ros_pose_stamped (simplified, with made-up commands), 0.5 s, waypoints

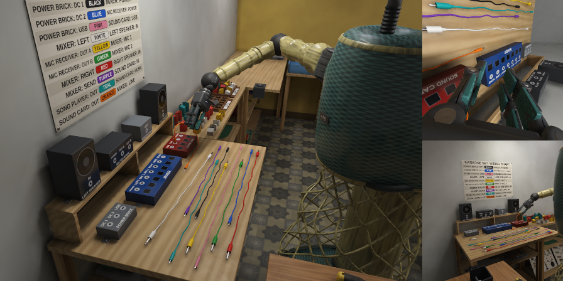R 615 -383 169, 43 62 -66, 57 37 73, 34. Base. Camera 741 908 762, -14 -87 -46, -99 15 2
pose: {position: {x: 0.6151, y: -0.3834, z: 0.1693}, orientation: {x: 0.383, y: 0.826, z: 0.408, w: 0.073}}
gripper: {position: 0.0337}
base: {forward: 0.0000, left: 0.0000, turn_left: 0.000}

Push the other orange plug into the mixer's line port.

pose: {position: {x: 0.6058, y: -0.3592, z: 0.1757}, orientation: {x: 0.550, y: 0.616, z: 0.562, w: 0.041}}
base: {forward: 0.0000, left: 0.0000, turn_left: -0.001}
